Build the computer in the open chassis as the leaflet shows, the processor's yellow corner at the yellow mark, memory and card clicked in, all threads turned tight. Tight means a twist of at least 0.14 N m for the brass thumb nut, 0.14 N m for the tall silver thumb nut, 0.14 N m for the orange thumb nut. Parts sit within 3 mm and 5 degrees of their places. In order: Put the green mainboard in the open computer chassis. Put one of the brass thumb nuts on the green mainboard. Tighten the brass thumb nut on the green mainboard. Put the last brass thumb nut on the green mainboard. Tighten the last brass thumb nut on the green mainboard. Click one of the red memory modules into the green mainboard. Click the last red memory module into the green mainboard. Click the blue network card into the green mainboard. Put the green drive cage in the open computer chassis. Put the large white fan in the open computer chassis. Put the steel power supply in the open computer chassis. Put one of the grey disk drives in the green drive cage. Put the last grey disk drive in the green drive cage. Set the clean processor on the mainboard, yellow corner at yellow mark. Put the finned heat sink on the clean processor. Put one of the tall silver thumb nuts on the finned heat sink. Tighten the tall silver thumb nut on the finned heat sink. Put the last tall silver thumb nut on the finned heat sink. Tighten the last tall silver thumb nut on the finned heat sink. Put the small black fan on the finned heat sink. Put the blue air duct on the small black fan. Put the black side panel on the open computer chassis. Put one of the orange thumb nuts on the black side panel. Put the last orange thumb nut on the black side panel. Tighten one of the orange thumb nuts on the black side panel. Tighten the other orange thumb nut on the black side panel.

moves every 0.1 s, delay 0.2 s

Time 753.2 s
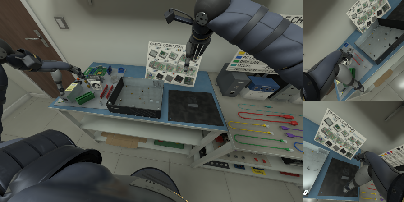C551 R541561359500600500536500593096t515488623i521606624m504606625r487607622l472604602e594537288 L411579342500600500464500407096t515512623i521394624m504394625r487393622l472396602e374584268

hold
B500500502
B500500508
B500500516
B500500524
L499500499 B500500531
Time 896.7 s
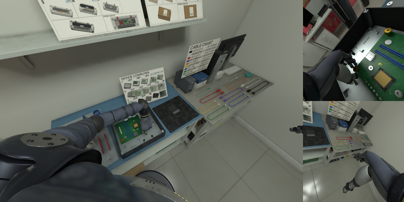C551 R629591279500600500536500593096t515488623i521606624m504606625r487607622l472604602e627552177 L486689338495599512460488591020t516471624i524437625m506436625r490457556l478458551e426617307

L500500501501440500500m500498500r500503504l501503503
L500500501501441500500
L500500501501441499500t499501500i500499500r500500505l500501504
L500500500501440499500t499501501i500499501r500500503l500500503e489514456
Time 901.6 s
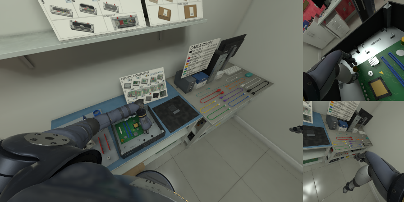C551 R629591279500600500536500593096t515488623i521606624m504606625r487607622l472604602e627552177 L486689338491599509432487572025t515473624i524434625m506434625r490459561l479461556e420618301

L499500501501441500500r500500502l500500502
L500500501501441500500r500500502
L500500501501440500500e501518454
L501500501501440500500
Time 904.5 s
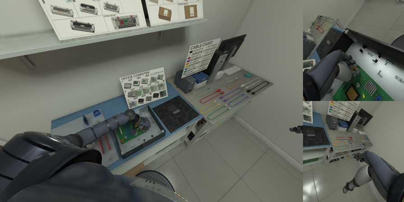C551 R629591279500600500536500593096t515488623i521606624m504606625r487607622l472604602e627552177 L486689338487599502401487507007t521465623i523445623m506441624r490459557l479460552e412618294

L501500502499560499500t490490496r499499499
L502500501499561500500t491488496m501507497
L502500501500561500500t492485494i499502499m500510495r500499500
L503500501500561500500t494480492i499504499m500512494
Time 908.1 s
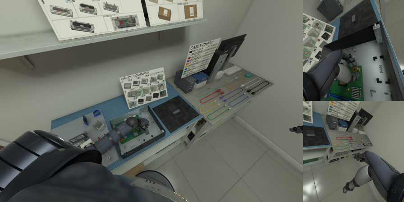C551 R629591279500600500536500593096t515488623i521606624m504606625r487607622l472604602e627552177 L486689339492599490442488419024t515473624i523434625m506434625r490460563l479461557e419630268

Lt500496500i500504500m500504500
L500500500500502500500t500498499i500499500m500500501
L501500500500522500500t501486495i499505498m500505498r500499498l500500499
L501500500500546500500t502474490i498511496m499511495r500500497l501500497
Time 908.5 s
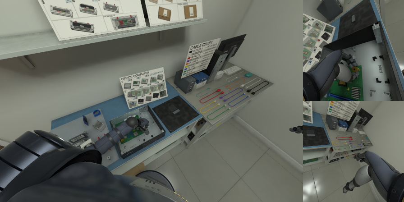C551 R629591279500600500536500593096t515488623i521606624m504606625r487607622l472604602e627552177 L486689338492599490442487420016t515469625i524439625m506438625r490460566l479461559e418630268

L500500501500556499500t504466484i498516494m499516492r500500497e476471553
L500499502500557499500t503464481i498514494m499517491r500500497l501499497
L501499502500558499500t501466482r500500497l501500498e504482544
L501499501499560499500t498467483i497513495m500517492r500500497l500500498
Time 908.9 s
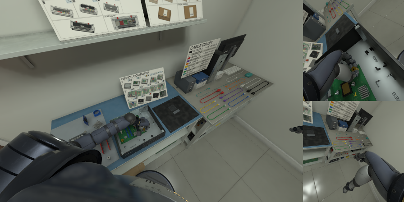C551 R629591279500600500536500593096t515488623i521606624m504606625r487607622l472604602e627552177 L486690338487599497405487471007t519464623i523443623m505440624r490460563l479461557e409620288

L501498501499561499500t496470485i498513495m500515493r500500497l500500498
L502498501499561499500t494473487i498512496m500514494l500500498
L502499501500560499500t492475489i499510496m500511495r500499497l500499498
L502499501500560499500t491480491i499507497m501508496l500499498
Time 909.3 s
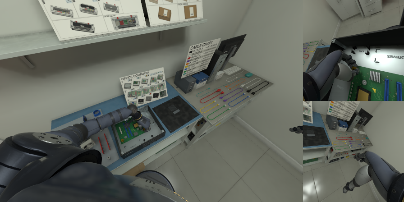C551 R629591279500600500536500593096t515488623i521606624m504606625r487607622l472604602e627552177 L485690338489599507418487556005t522462623i523443624m505441624r490460559l479461554e418615304

L502499500500561500500t489484494i499505498m501507497
L503499500500561501500t489487495i499503499m501505498r499499499l500499499
L503499500499561501500t490488495i499502499
L503499499499559500500t491488496i500501500r500499499l500499499
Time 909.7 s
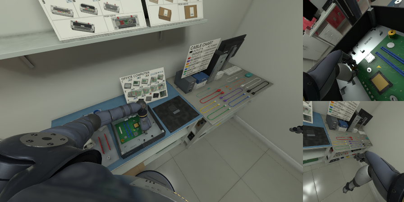C551 R629591279500600500536500593096t515488623i521606624m504606625r487607622l472604602e627552177 L485690338499599513492487599008t519464624i523443624m505440624r490459557l479460552e431612314

L504499498499540500500t493487495m500508497r500498499
L504499497499517500500t494483493i499504499m500510496
Li499503499
Lt494484494
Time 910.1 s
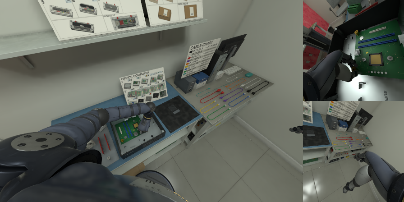C551 R629591279500600500536500593096t515488623i521606624m504606625r487607622l472604602e627552176 L485689339507599510556488582010t516465624i524443624m506438625r490457556l478458551e436610317

Lt495486495m499508497
R501500499 Lt498494498i500501500m500503499
L504499496500499500500t500501500i500499500m500499500
L504499496500480500500t500502500i500498500m500498500
L504500496500457499500t499503500i500497500m500497500
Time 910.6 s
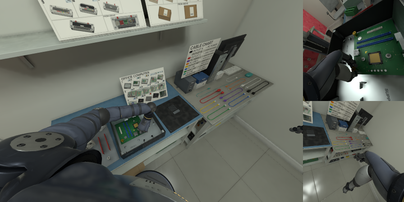C551 R629591279500600500536500593096t515488623i521606624m504606625r487607622l472604602e627552176 L485689339507599510557488581010t516466624i523443624m507438625r490457556l478458551e436610317

L504500497500444499500t499503500i500496500m500496500
L503500499500440500500m500498500
L501500500500440500500
L500500501501440500500t499500499
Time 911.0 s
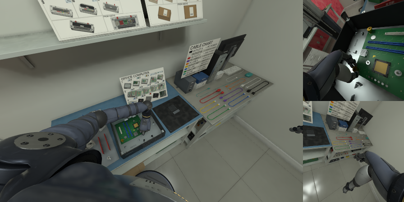C551 R629591279500600500536500593096t515488623i521606624m504606625r487607622l472604602e627552177 L486689338500599512497488599019t517470624i524438624m507434625r490457556l478458551e429614312

L500500501501440499500
L500500501501440499500
L500500501500441500500
L500500501500443500500
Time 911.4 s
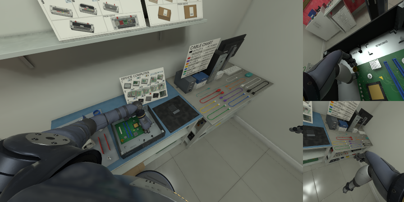C551 R629591279500600500536500593096t515488623i521606624m504606625r487607622l472604602e627552177 L486689338490599507420487559020t515471624i524438624m507434625r490457556l478458551e416617300

L501499501501443499500e484511462
L501499501502443499500t500501501i500499500r500502502l500501502e498521451
L500500500501443500500i500498501r500502504l500501504e514528444
L499500500501442501500
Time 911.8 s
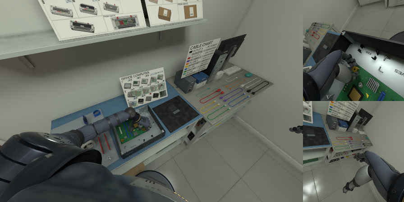C551 R629591279500600500536500593096t515488623i521606624m504606625r487607622l472604602e627552177 L486689339488599497403488478020t515471623i524438624m507434625r490457556l478458551e410622284

L499500501501455501500l501501502
L499500501501479501500i500499500r500500502l501502503
L499500501501495501500t500501500i500499500
Li500498500r500500502l500500504
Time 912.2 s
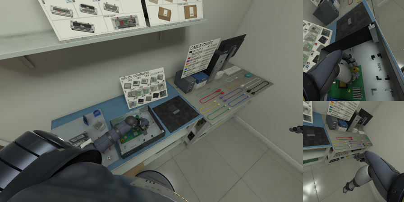C551 R629591280500600500536500593096t515488623i521606624m504606625r487607622l472604602e627552177 L486689339494599490442488420022t515472624i524436625m507434625r490459560l478460555e419631267

L500501500r500500502
Lr500500502l501500502
Lt500495500i500505500m500505500r500501504l501500501
Li500505500
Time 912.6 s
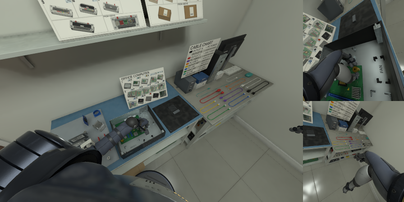C551 R629591279500600500536500593096t515488623i521606624m504606625r487607622l472604602e627552177 L486689338493599490443488419024t515473624i524434625m507434625r490459563l478461559e420631266

Lt500495500i500505500m500505500
L500500500t500499500i500501500m499500500
Lt501488496i499504498m499504498r500500499l500500499
Lt502479492i498508497m499508496r500500497l500500497
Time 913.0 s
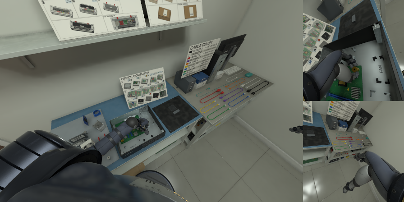C551 R629591279500600500536500593096t515488623i521606624m504606625r487607622l472604602e627552177 L486689339493599490443488419016t515470625i524439625m507439625r490460566l479461559e420631267

Lt502484495i499506498m500506497
L501499501t502481493i499508497m500507497r500500497
R500500500 L501499501500506500500t503477491i498511496m500510496r500500497l501499498
L502499501500528500500t503473489i498512496m500511495l501499498
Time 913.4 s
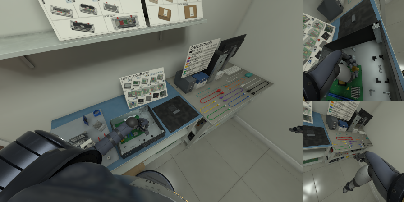C551 R629591280500600500536500593096t515488623i521606624m504606625r487607622l472604602e627552177 L486689338493599490443488419012t515467624i523440625m506440624r490460563l479461557e420631266

L502499500500549500500t504470486i498513495m500513494r500500497l501499498
L502499500500558500500t504467484m500513493r500500497l500500498e478473554
L502499499499560499500t503468485m499512494l500500498
L502499499499561499500t502471487i497511496m499511495r500499498l500500498
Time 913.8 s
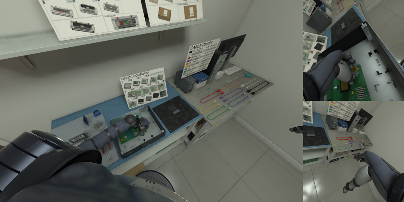C551 R629591279500600500536500593096t515488623i521606624m504606625r487607622l472604602e627552177 L486690338488599495411487456010t516466624i524442624m506441624r490460560l479460554e411623283

L502499499499561499500t501475489i497509496m499509496r500499498l500499498e518489539
L501499499499560499500t500477491i498508497m500507497
L501499499499560499500t499479492i499508497m500506497r499499499
L501499498499561500500t498481492i499508497l500499499
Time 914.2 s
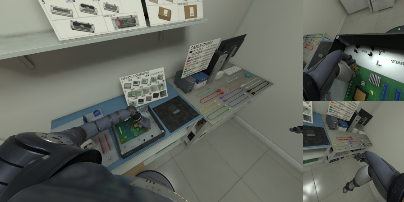C551 R629591279500600500536500593096t515488623i521606624m504606625r487607622l472604602e627552177 L486690338488599506410487542010t517466624i523441624m505442624r490459557l479459552e416617300

L501499498499561500500m501505497r500498499
L501499498499561500500t498481493
L500499499500561500500t498479492m500507497
L500499499500560500500t499475489i498511496m500509496
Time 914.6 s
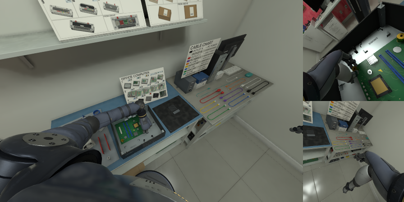C551 R629591279500600500536500593096t515488623i521606624m504606625r487607622l472604602e627552176 L486690338497599512476487596010t517466623i524441624m506441624r490458556l478458551e429614311

L500499499499555501500t499474489m500510496r499499500
L501499499499534501500t499472488i498513495m500512495
hold
Lt499474489
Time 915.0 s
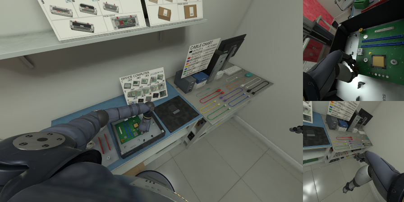C551 R629591279500600500536500593096t515488623i521606624m504606625r487607622l472604602e627552176 L486689338507599510554488583010t516466623i524441624m506441624r490457556l478458551e436611317

Lt499476490i497511496m499511495
Lt499483494i498507498m499508497
Lt500495498i499502499m500502499
L500499498500494500500t500501500i500499500m500499500
L501500498500473499500t500502500i500498500m501498500
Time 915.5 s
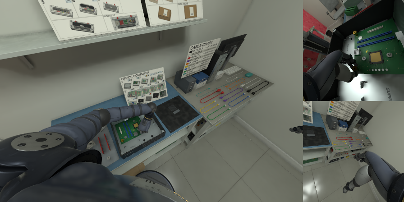C551 R629591279500600500536500593096t515488623i521606624m504606625r487607622l472604602e627552176 L486689338507599510557488581010t516466624i525441625m506441624r490457556l478458551e437611317

L501500498500452499500t500502500i500497500m500497500
L501500499500442500500t500502500i500497500m500496500
L501500500500440500500m500497500
L500500500500440500500t500501499i500499500
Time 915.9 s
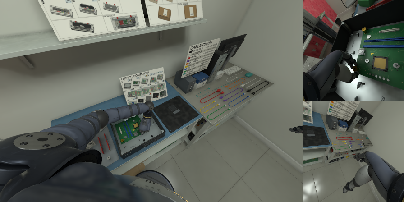C551 R629591279500600500536500593096t515488623i521606624m504606625r487607622l472604602e627552177 L486689338502599512512488598017t516470624i525438625m507438624r490457556l478458551e431614313

L500500500500440500500
L500500501501440500500
R500500500 L500500501501441500500
L500500501501441499500
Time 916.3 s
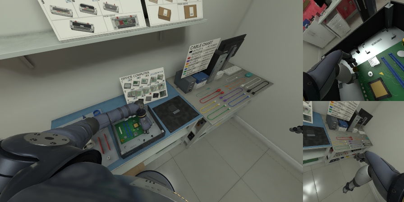C551 R629591279500600500536500593096t515488623i521606624m504606625r487607622l472604602e627552177 L486689338491599508430488571021t516472623i525436625m507435624r490457556l478458551e419617302

L500500501501440499500t500500501r500501502l500501501
L500499501501441500500
L500499501501443500500i500499500m500499500l500501501
L501500501501442500500t500501500i499498500r500500502l501502505e514525449
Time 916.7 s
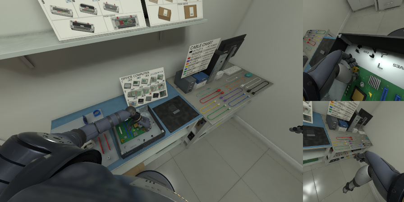C551 R629591279500600500536500593096t515488623i521606624m504606625r487607622l472604602e627552177 L486690338487599498401487490021t516472624i525436625m507435624r490457557l478459551e410621287

L500500501501445500500i499498501m500499501r501503504l500501504
L499500500501465501500r500503504l501501503
L499500500502487501500r500502504l501500502
Ll501500502
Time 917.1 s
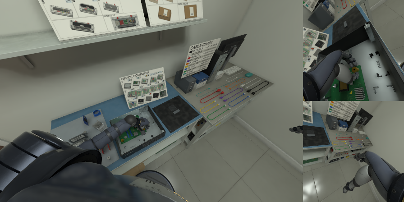C551 R629591279500600500536500593096t515488623i521606624m504606625r487607622l472604602e627552177 L486689338493599489438487422023t516472624i524434625m507434625r490459561l478460555e418630269

Lr500500502
L500500500m499499500r500500502l500500502
hold
Lt499497501i500506500m500505500r500499502l500500502
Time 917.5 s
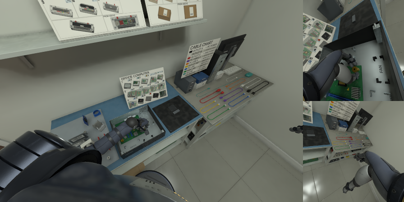C551 R629591279500600500536500593096t515488623i521606624m504606625r487607622l472604602e627552177 L486689338493599490442488419023t516472624i524434626m507434625r490461564l479460557e418630268

L501499500
Lt500496501m500505500
L500500500499500500500t500497500m500501500
L500500500499513500500t501486496i499507498m499507497r500500498l501500499
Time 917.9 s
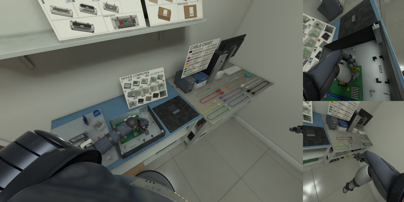C551 R629591280500600500536500593096t515488623i521606624m504606625r487607622l472604602e627552177 L486689339493599491442488419017t515470625i524439626m507438626r490460566l478461560e418630268

L501500499500537500500t503475490i498512495m499512494r500500497l501500497
R500500500 L501500500500554500500t502480492i498509496m500510495e473472551
L500500501500558500500t501480493i498508497m500511496r500500497l501500497
L500499501500558499500t500477492i498510497m500511496r500500497
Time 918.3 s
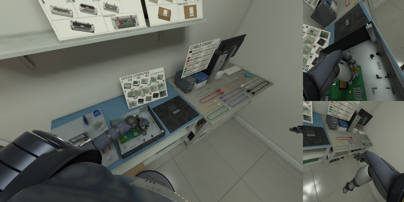C551 R629591280500600500536500593096t515488623i521606624m504606625r487607622l472604602e627552177 L486689338489599493418487445010t517466624i523443624m506440625r490460564l479460558e411624281

L500499500499559499500t499475490l500500498e511486540
L500499500499560499500t498478492i499510497m500509496r500500497l500500498
L501500501499560499500t496484494i499507497m500507497l500500498
L501500501500560500500t495488496i499505498m500505498r500499497l500499498
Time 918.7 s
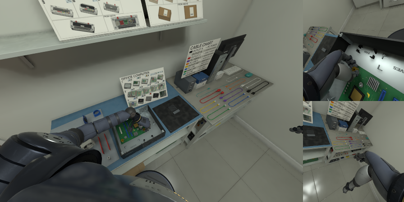C551 R629591279500600500536500593096t515488623i521606624m504606625r487607622l472604602e627552177 L486689338487599504405487528009t518466624i523443625m506441625r490460561l479460555e414617299

L501499500500561500500t494491497i499503499m500503499r500499497l500499498
L501499501499561500500t494493498i499502500l500499498
L501500501499560500500t495494498m500502499r499499499
L502500501500560500500t496495498i499502499r499498500
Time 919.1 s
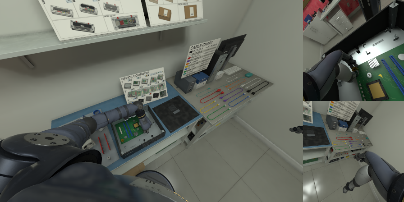C551 R629591279500600500536500593096t515488623i521606624m504606625r487607622l472604602e627552177 L485689338495599512462487592011t517467624i524443625m506440625r490459558l479459552e427614311

L502499501500561500500t497496499i499501499m500502499r500499501l500500501
L502499500500550500500t496495499i499502499m500503499r500500502l500500502
L503500500499526500500t496492498i499504499m500504499
L502500499t497487496i499508498m500506498r500499500l501500500
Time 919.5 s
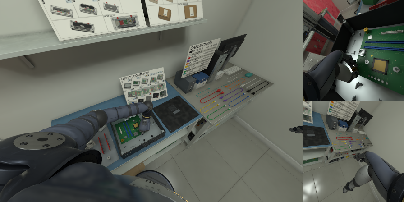C551 R629591279500600500536500593096t515488623i521606624m504606625r487607622l472604602e627552177 L485689338506599511546487588013t517468624i524441625m506440625r490458558l478459552e435611317

Lr500499498
Lt500491497i499506498m500504498l500499498
Lt500495499i499503499m500502499r500500499l500500499
Lt500499500i499500500m499500500r500501501l500500501
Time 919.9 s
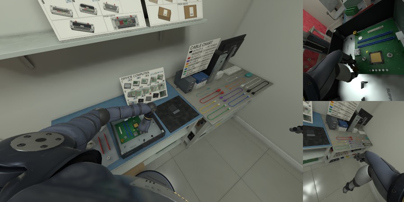C551 R629591279500600500536500593096t515488623i521606624m504606625r487607622l472604602e627552177 L486689338508599509557488581012t514467624i525441626m507441625r490458558l479459553e436610317

L501500500501490500500t500501500i500498500m500498500
L501500499501470500500t500502500i500497500m500497500r500500501
L501500499500454500500t500504500i500497500m500496500
L501500500500448500500t500505500i500494500m500495500r500500502l500501501
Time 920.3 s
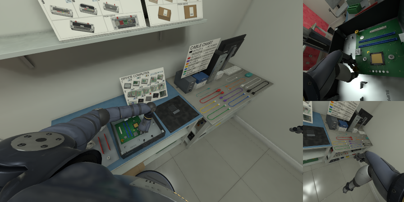C551 R629591279500600500536500593096t515488623i521606624m504606625r487607622l472604602e627552177 L486689338505599512540487591016t514469625i525438626m506439625r490458558l478459553e435611316

L501500500500448500500t501504500i499496500r500501504l500500502
L500500500500448500500t501501500r500501505l501502505
L500500500500448499500r500501505
L500500501501448499500r500501503e470504478
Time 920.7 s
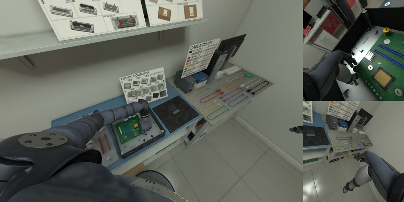C551 R629591279500600500536500593096t515488623i521606624m504606625r487607622l472604602e627552177 L486689338495599511464488593025t515474625i524433626m506434625r490459562l478460555e426615310

L500500501501458500500r500500502l500500502
L500500501500478499500r500500501
L500500500500494499500
L500500500
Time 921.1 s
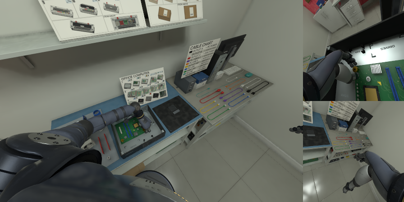C551 R629591279500600500536500593096t515488623i521606624m504606625r487607622l472604602e627552177 L486689338490599507419488558025t515473625i524433626m506434625r490460566l479461559e418616303

hold
hold
hold
L499500500
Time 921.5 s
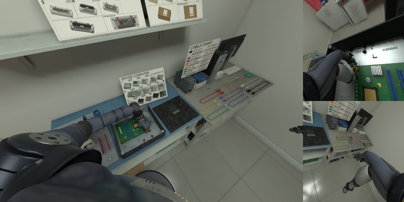C551 R629592279500600500536500593096t515488623i521606624m504606625r487607622l472604602e627552177 L486689338490599507419488557025t515473625i524433626m506434625r490460566l479461559e417616302

hold
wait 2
Lt500494500i500507500m500505500
hold
Lt500494500m500505500
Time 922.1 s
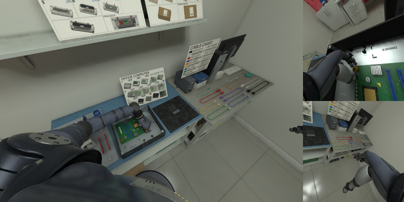C551 R629592279500600500536500593096t515488623i521606624m504606625r487607622l472604602e627552177 L486689338490599507419488558024t515473625i524433626m506434625r490460566l479461559e417616302

L500500500500503500500t501495498i500503498m500501499
L499500500500522500500t501486495i499507497m500504497r500500498l500500498
L499500499500542500500t502479492i498511496m499507496r500500497
L500500499500551500500t503477491i498511496m499510496l501500497
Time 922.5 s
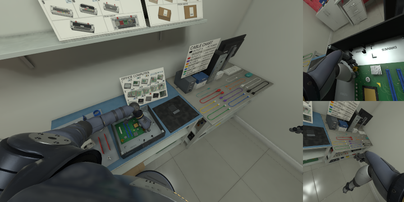C551 R629591279500600500536500593096t515488623i521606624m504606625r487607622l472604602e627552177 L486690338491599508423488562014t515468624i524439625m506439625r490460566l479461559e419616304

L500499499500552501500t503468485i497516494m499514494r500500497
L500499499500552501500i497517493m500512494r500500497l501499498
L499499499500552500500t499468485i497518493m500512494l500500498
L498499499500552500500t497471487i498517493m500510495r500500497l500500498
